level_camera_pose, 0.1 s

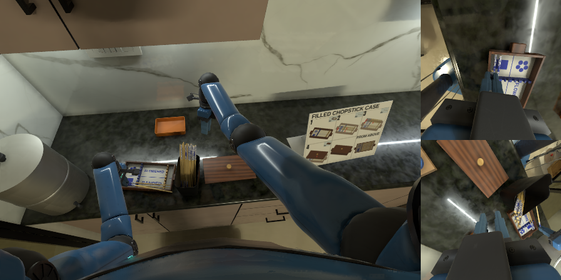R -20 717 515, -6 95 -30, -38 -30 -88, 20. L -391 854 313, -4 100 2, 17 -1 99, 5. Base. Head -6 57. Camera 1745, 0 84 54, 100 0 0
R495679379494595470462470412020 L402713328496600502517499599005 B500500500 E500500

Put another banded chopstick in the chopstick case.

L398716337496600501509499600000
